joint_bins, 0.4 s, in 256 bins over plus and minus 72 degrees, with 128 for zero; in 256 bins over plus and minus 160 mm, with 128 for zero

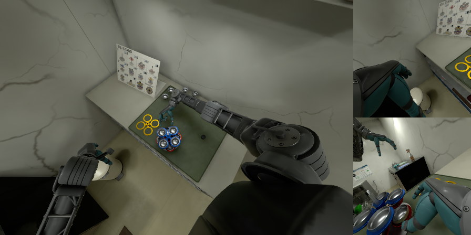R joints 37 25 -27 27 101 -94 -54, 474 -258 910, -62 59 -51, 67 74 3, 43, tips 15 7 124, 15 86 125, 6 44 74, -10 40 66. L joints 49 37 -61 115 28 -87 63, 527 102 1107, 0 0 -100, -100 0 0, 96, tips 15 12 123, 21 -106 124, 4 -106 125, -13 -107 122. Torso joints 529. Base. Camera 201 -48 1673, 29 -35 -89, -76 -65 0

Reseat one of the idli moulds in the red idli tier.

128 127 127 127 127 127 131 113 128 128 128 128 128 128 128 128 128 128 128 128 128 128 128 128 128 128 128 255 128 128 128 128 128 128 128 128 128 128 128 128 128 128 128 128
